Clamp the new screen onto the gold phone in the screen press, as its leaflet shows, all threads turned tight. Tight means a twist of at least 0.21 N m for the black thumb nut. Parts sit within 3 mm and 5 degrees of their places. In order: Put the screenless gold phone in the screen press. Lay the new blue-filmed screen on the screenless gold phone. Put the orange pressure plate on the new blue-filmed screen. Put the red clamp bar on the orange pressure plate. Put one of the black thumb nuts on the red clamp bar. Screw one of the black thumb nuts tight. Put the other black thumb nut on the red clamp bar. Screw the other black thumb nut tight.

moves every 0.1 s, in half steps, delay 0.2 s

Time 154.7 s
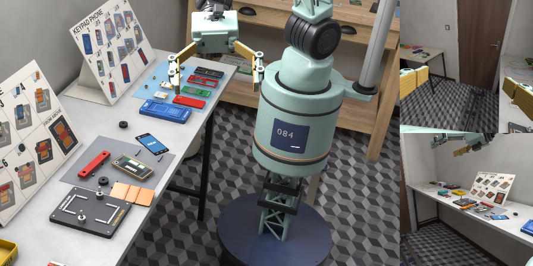C535 R521668540502530405401512502176e560535648

hold
R506502499501498502500
R517508498502492504500
R538516495505484504500
R560526493507474508500
R581536494508464511500
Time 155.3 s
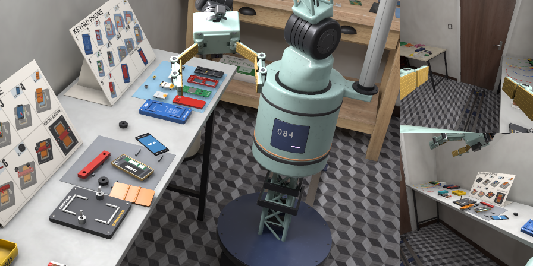C535 R525670539507532405401509496176e560535647

R593544499509456513500
R599548510509450513500
R600550521509448513500
R596552530509448513500
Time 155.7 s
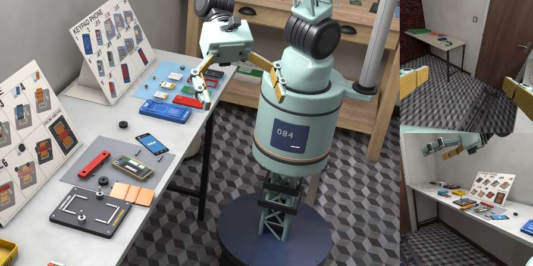C535 R545679540530539413406500467176e557537642

R592554539509446513500
R584554550509444513500
R580554559510442515500
R571554568510440515500
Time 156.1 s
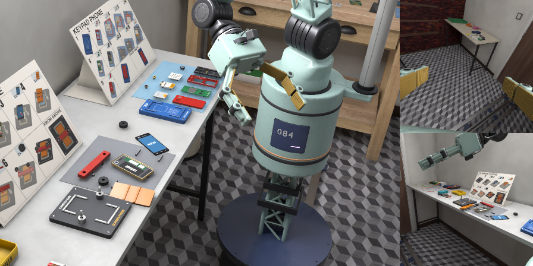C535 R565690548555548432425493434176e553540635

R561554574509440513500
R549554582508438514500
R539554588508438514500
R525552596508436514500
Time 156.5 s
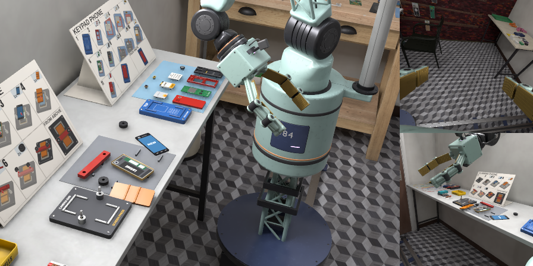C535 R578702565572558462461489408176e551544627

R511552599508434514500
R496550598508432514500
R482546596507432512500
R465542594508432511500
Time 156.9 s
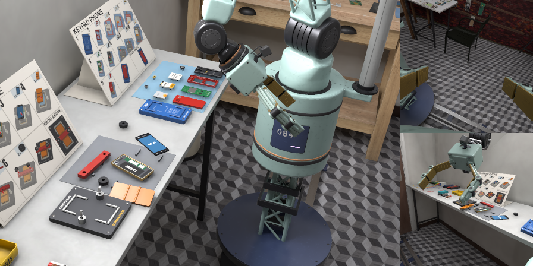C535 R581713586575566499508489401176e549548619

R449540591508430511500
R438538582507430512500
R426534572507430512500
R414530563508430511500
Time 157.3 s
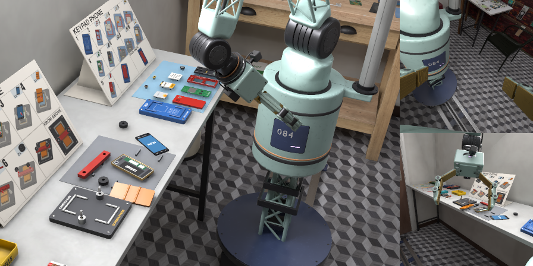C535 R570722605562570535555492417176e547553610

R403528548508430511460
R398522535507432510460
R393518522507432510460
R388516508507434510460
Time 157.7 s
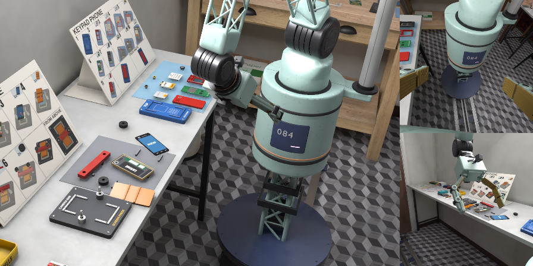C535 R550727617535571561588497452165e547558600

R389516497507434510460
R388512483507436510460
R393510472507438510460
R394510460507440510460
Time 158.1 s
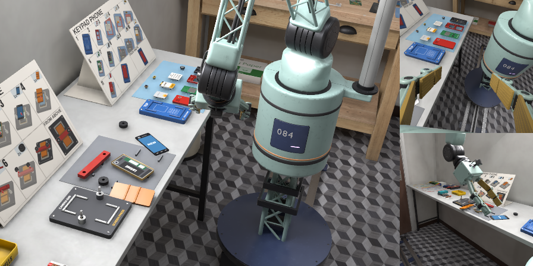C535 R526731616502569573600501496111e548563592

R398508451507440508500
R404508441508442507500
R408508432509444509500
R415512423507444508500
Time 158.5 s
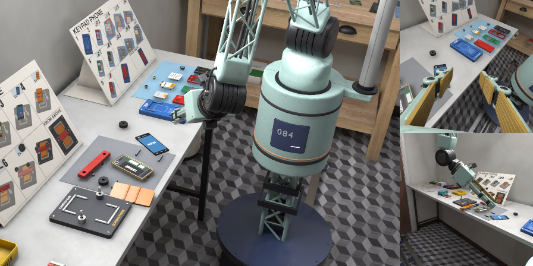C535 R503733606470565570593502537071e550568583

R421512418507446508500
R428514414508448507500
R435522410507450505500
R449532432505460504500
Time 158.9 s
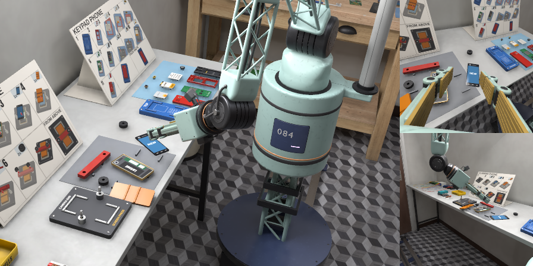C535 R486735588444559559573500568071e552575575

R465546460501472506500
R477546483500484504500
R489534497
R496518505
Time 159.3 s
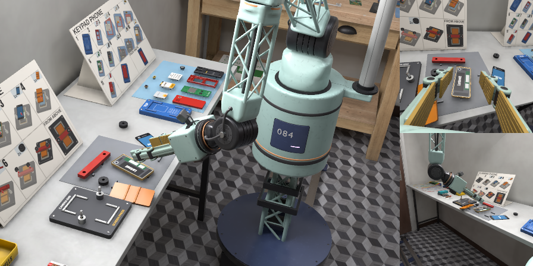C535 R478744577433555549558499581071e550584567

R499506503
R500502500497498499500
hold
R500500500
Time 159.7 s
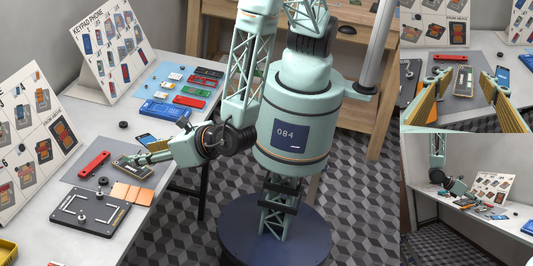C535 R477746578432556547557500582071e549586566

R498506501
R495516503
R489526506
R487534509500502500500
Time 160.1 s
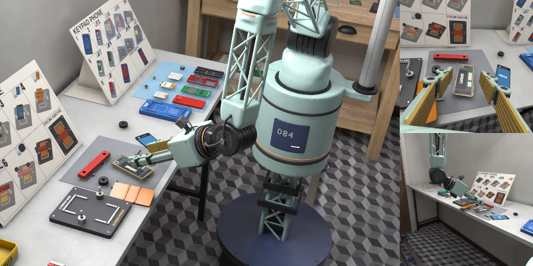C535 R477748578432556547557500582071e548587565

R489536508
R491532505
R496526505500500500500
R496520502
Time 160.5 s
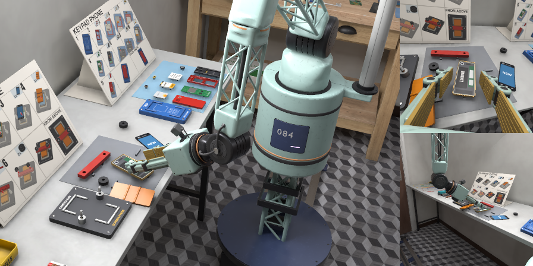C535 R474755580432556548558500582071e544593562

R498510501
hold
hold
hold
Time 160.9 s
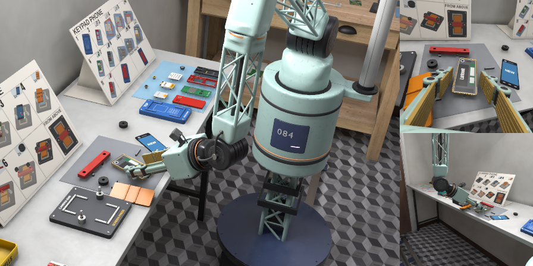C535 R474758580432556548558500582071e542596561

R500502500500500500482
hold
R500500500
hold
hold
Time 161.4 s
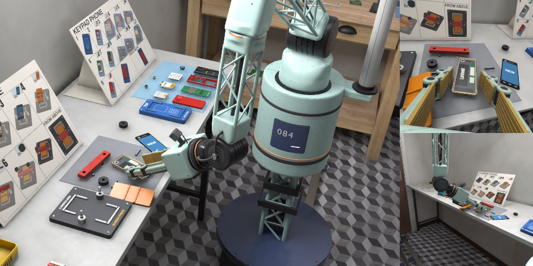C535 R474758580432556548558500582062e542596560

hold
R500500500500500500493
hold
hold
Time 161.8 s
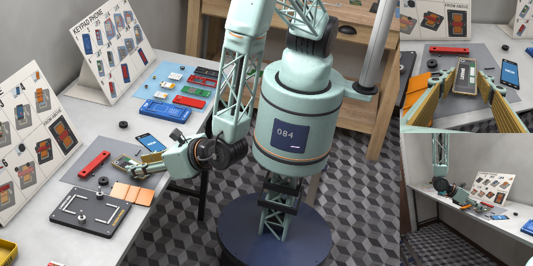C535 R474758580432556548558500582057e542596561

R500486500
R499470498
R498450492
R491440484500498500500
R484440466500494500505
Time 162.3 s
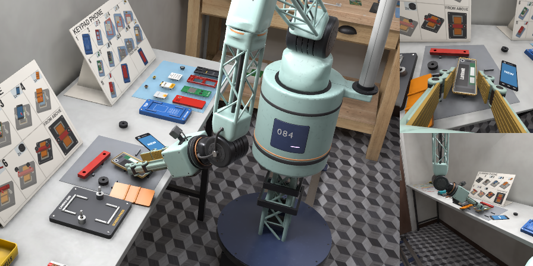C535 R474754580432556548558500582058e544590564

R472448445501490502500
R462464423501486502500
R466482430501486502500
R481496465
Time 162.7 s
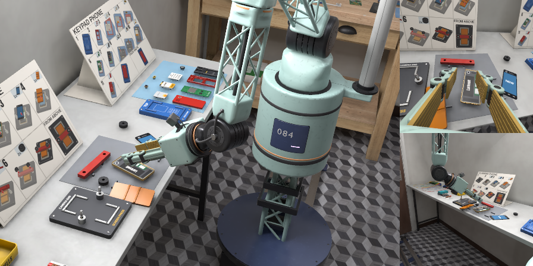C535 R469741570430557544553500585053e548583569

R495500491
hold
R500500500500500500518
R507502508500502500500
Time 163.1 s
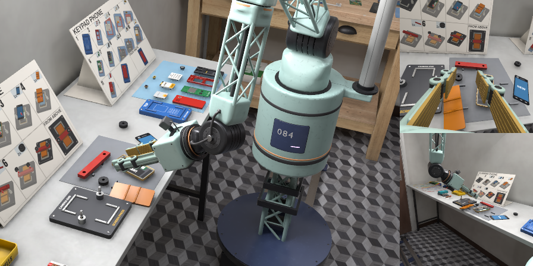C535 R466740563428556541549499587053e548584568

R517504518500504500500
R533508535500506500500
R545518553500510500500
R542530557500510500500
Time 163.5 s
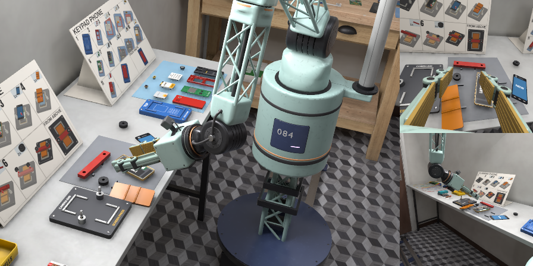C535 R468741566429556542551500586071e549583568

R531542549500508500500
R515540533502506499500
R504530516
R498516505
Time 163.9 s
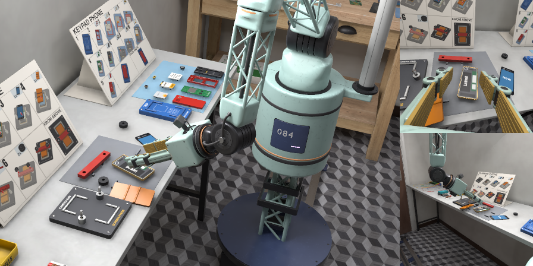C535 R476748577431556546555501583071e548587565

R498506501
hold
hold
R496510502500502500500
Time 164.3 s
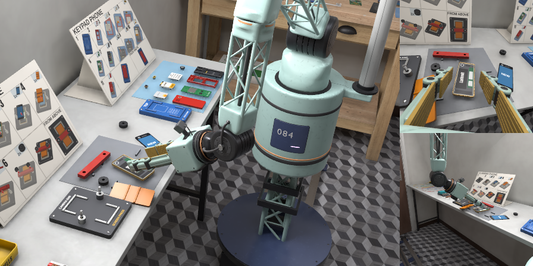C535 R476751578432556547556500583071e547589564

R493520504
R491526505
R494526506
R495524503
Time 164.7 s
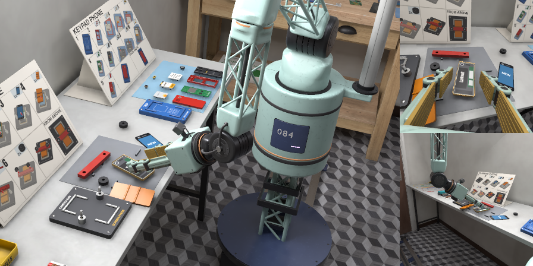C535 R475754579432556548557499582071e545592562

R496516502
R500508500
hold
R500500500
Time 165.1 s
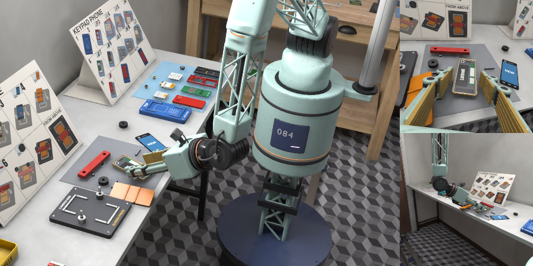C535 R474758579432556548557499582071e543596560

R501500502500500500482
R500500500
R500500500
hold
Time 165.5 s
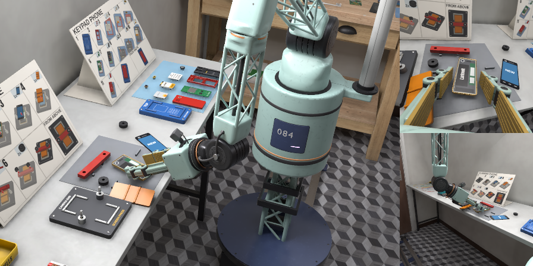C535 R474758579432556548557500582066e543596560

R500500500499500498492
hold
hold
hold
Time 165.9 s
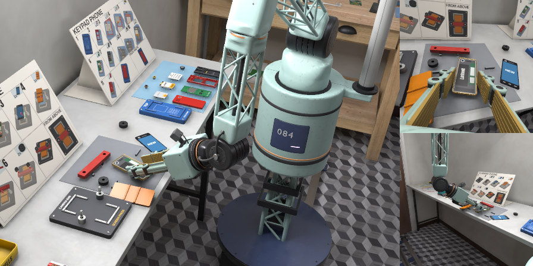C535 R474758579432556548557499582057e543595561

R500486500498500501504
R499470498
R497452495500500500500
R491440484502498499500
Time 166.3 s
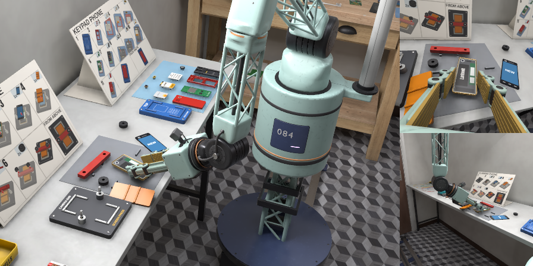C535 R474756579432556547557500582057e544592562

R483438464503494501500
R472446445501490502500
R461464424501486502500
R455480413501484502500
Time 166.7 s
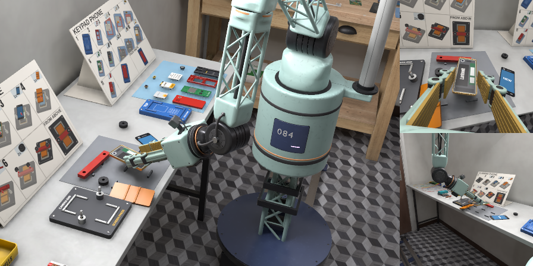C535 R471744574431557545554499584057e548583569

R452494403499482503500
R450502400497478504500
R452508403497478504500
R455512413496480502500
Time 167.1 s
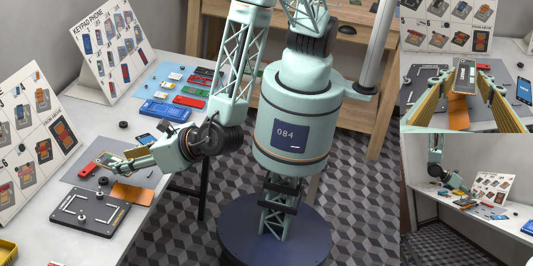C535 R462740554427557539546498589057e547586566

R464518429498482501500
R472522445498484501500
R484524466
R491522484496494502500
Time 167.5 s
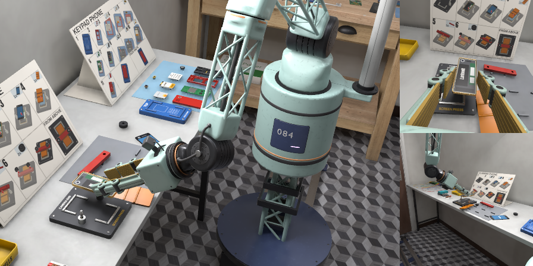C535 R453743536423557530535498594057e545593561

hold
R500504500
hold
hold
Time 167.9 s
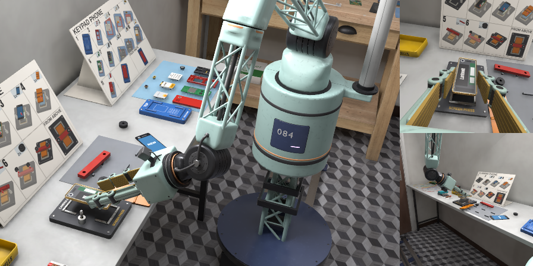C535 R452746532422556526532499595057e544595560

R500512500
R500526500501500502500
R500536500
R500536500
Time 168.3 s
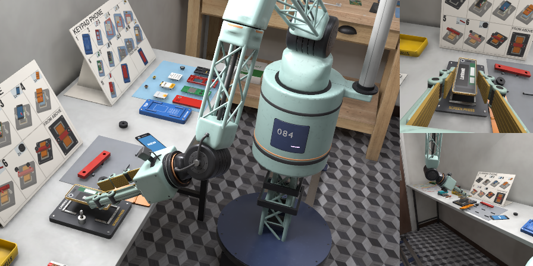C535 R452748533422557527532499595057e543597559

R500530500
R500524500
R500516500
R500512500
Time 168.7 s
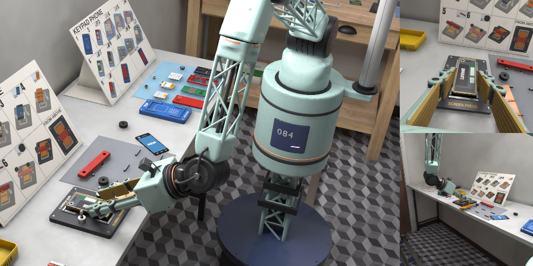C535 R451755533421556527532499595057e542603555

hold
R501502502
hold
R501502502500500500500
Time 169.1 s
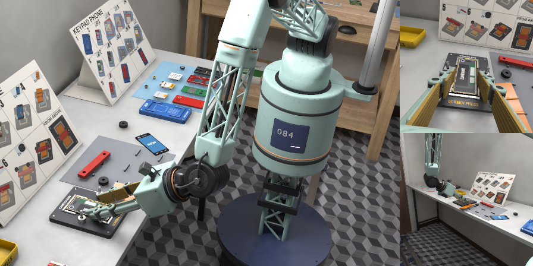C535 R451757532421556527532499595057e542604555

hold
R500502500500500500510
R500502500500500500507
hold
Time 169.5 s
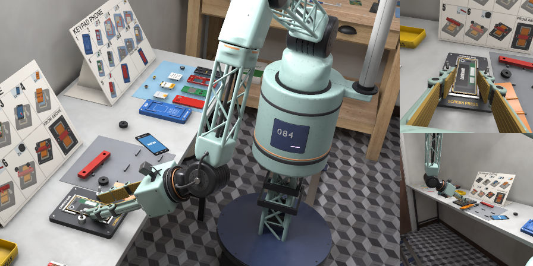C535 R452757533421556527532499595057e542604555

hold
hold
R502488499
R507472501
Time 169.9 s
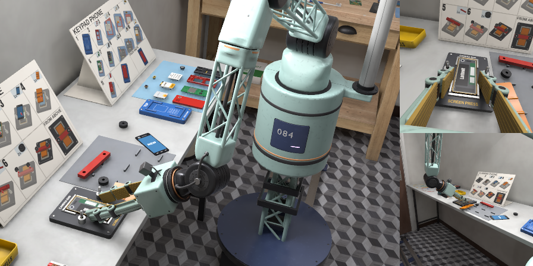C535 R452757533421555527532500595065e542604555

R520454516500504500500
R529446537499510498503
R538456566499516498500
R542474586500520500500
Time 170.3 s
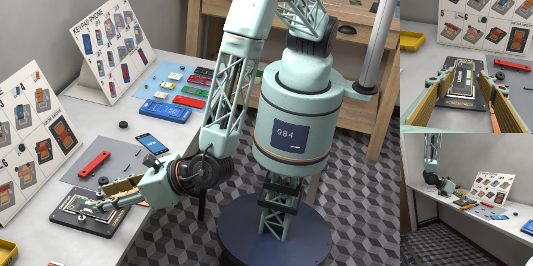C535 R455749537422556528534500594065e545596559

R547490599500522500500
R547496607502526499500
R546498609502528499500
R547500611501528497500
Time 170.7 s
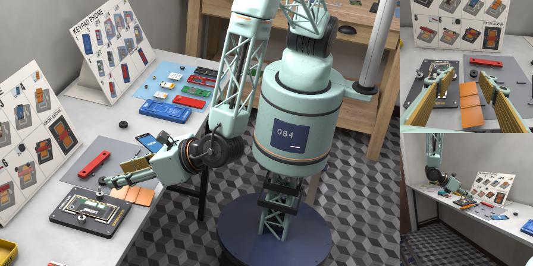C535 R465745558427556538547502588068e547588564

R546502614501528497500
R545500612502528499500
R545502608502528499500
R544504606502528499500
